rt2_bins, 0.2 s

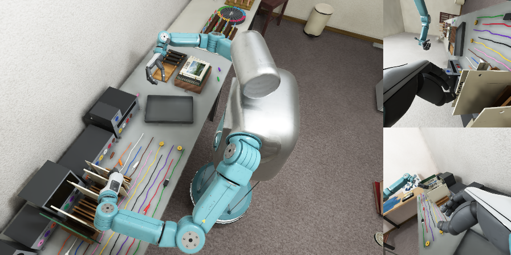R 482 -157 303, -58 65 -49, 78 62 -11, 22, tips 15 29 124, 24 65 126, 7 66 125. L 541 350 203, 63 -27 -73, 17 96 -21, 14, tips 15 -32 124, 24 -62 125, 7 -62 125. Base. Camera 180 608 1110, 8 -55 -83, -97 -23 5

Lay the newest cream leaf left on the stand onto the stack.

0 134 145 136 136 144 117 197 128 128 128 128 128 128 128 128 128 128 128 128 128 128 128 217 128 128 128 128 128 128 128 128 128 128 128 128
